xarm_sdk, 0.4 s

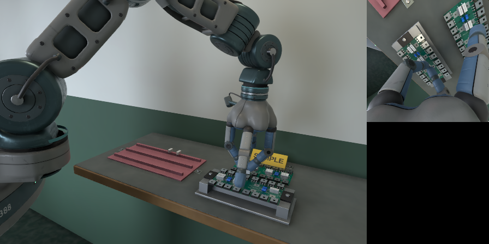R 648 137 84, -1 0 -100, 91 -41 -1, 0, tips 0 -9 157, 116 0 145, 0 10 157, -116 0 144. Base. Camera 455 -417 341, 6 96 -27, 100 -6 3
arm.set_servo_cartesian([647.5, 136.8, 83.5, -179.7, 0.0, 65.8])
arm.set_gripper_position(1)
arm.move_thumb(0.0, -9.5, 157.5)
arm.move_index(116.4, 0.0, 144.6)
arm.move_middle(0.0, 9.7, 157.4)
arm.move_ring(-115.7, 0.0, 144.4)
base.move(0.0, 0.0, 0.0)

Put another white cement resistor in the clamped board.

arm.set_servo_cartesian([691.0, 87.2, 77.9, -180.0, 0.3, 56.9])
arm.set_gripper_position(0)
arm.move_thumb(0.0, -7.2, 155.9)
arm.move_index(116.3, 0.0, 144.7)
arm.move_middle(0.0, 6.7, 155.8)
arm.move_ring(-115.4, 0.0, 144.6)
base.move(0.3, 0.0, 0.0)
